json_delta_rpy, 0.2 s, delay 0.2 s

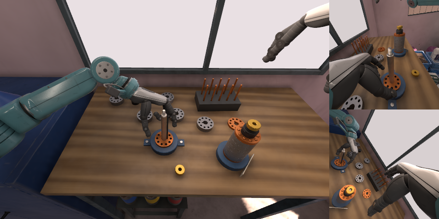R 437 -245 1124, 0 0 -100, 91 42 0, 96, tips 15 -12 123, 21 106 124, 4 106 125. L 453 15 912, -50 -23 -84, -43 90 1, 48, tips 15 -4 125, 15 -90 125, 7 -44 74. Base. Head 1 46. Camera 189 1 1267, 69 1 -72, 2 -100 0

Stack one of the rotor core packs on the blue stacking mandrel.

{"left": {"position": {"x": 33.8, "y": -17.7, "z": 0.0}, "rotation": {"roll": 0.3, "pitch": -1.4, "yaw": 11.7}}}
